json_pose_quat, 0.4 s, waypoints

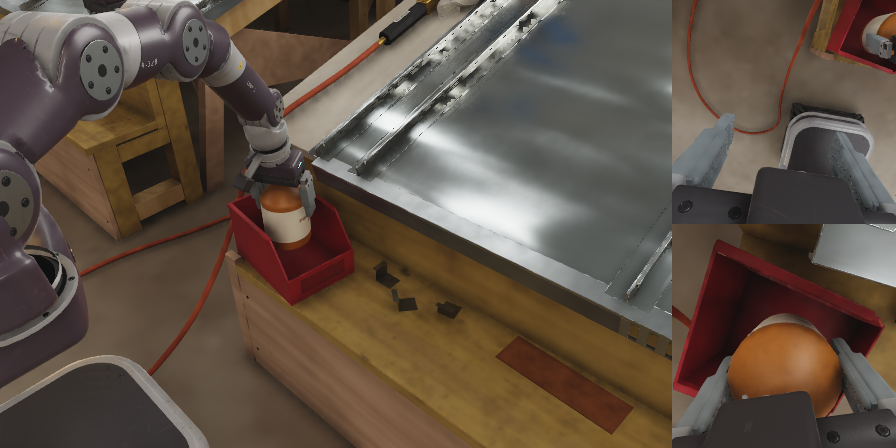R 567 53 439, 18 9 -98, 44 -90 0, 90. L 430 276 724, 0 0 -100, 0 -100 0, 94. Camera 25 -685 1051, 54 60 -59, 71 -70 -5
{"right": {"position": [0.567, 0.053, 0.439], "rotation": [0.022, -0.970, -0.224, -0.097], "gripper": 0.090}, "left": {"position": [0.430, 0.276, 0.724], "rotation": [0.000, 1.000, 0.000, 0.001], "gripper": 0.094}}

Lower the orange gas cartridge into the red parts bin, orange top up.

{"right": {"position": [0.566, 0.052, 0.384], "rotation": [0.022, -0.969, -0.224, -0.099], "gripper": 0.080}, "left": {"position": [0.430, 0.275, 0.724]}}
